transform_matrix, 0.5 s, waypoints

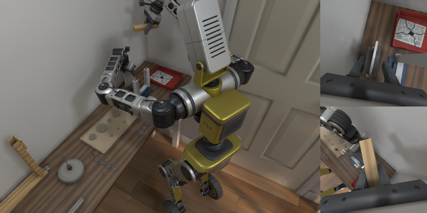R 599 -42 344, 19 44 -88, 98 -16 13, 23. L 598 85 106, 24 -35 -90, -90 -44 -7, 48. Base. Camera -431 566 995, 56 -39 -73, -57 -82 -1
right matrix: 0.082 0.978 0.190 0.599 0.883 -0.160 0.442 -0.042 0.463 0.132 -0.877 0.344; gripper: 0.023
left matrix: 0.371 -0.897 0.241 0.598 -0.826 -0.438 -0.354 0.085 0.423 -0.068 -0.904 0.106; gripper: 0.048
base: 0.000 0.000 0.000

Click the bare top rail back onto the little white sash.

right matrix: 0.082 0.978 0.190 0.599 0.883 -0.160 0.442 -0.042 0.462 0.132 -0.877 0.344; gripper: 0.000
left matrix: 0.372 -0.896 0.241 0.598 -0.826 -0.438 -0.354 0.084 0.423 -0.067 -0.903 0.110; gripper: 0.000
